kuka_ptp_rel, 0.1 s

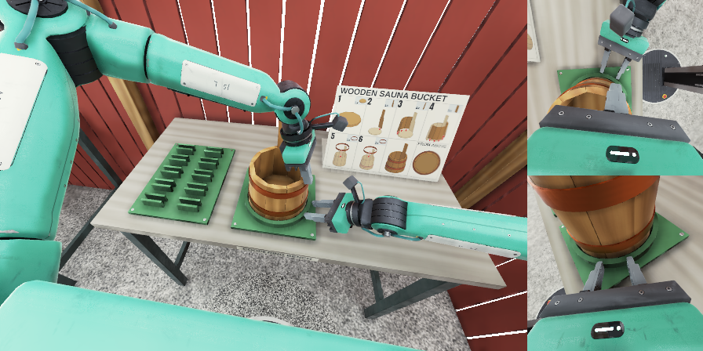R joints 74 55 -104 124 -133 20 25, 496 -85 850, 35 73 -59, 90 -44 -1, 44. L joints 113 18 -113 104 -60 53 -31, 497 -49 986, -11 -33 -94, -97 23 3, 0. Torso joints 599. Base. Camera 130 12 1390, 66 10 -74, 15 -99 0

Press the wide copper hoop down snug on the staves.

R: PTP_REL {A1 1.00, A2 0.29, A3 -0.57, A4 0.41, A5 1.31, A6 0.69, A7 -0.72}
